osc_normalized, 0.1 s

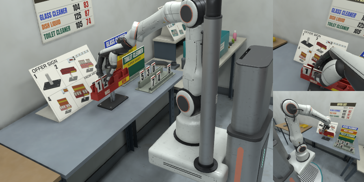R 567 -36 1024, 8 37 -93, 100 -3 7, 13, tips 21 49 177, 34 84 178, 9 84 178, -14 59 83, -32 59 76. Base. Camera -358 980 1626, 52 -72 -46, -83 -55 -7

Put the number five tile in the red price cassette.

[0.003, 0.001, 0.013, 0.000, 0.000, 0.000, 0.75, -0.001, -0.020, 0.000, 0.000, 0.017, 0.000, 0.000, 0.018, 0.000, 0.007, -0.019, 0.019, 0.000, 0.000, 0.000, 0.000, 0.000, 0.000]
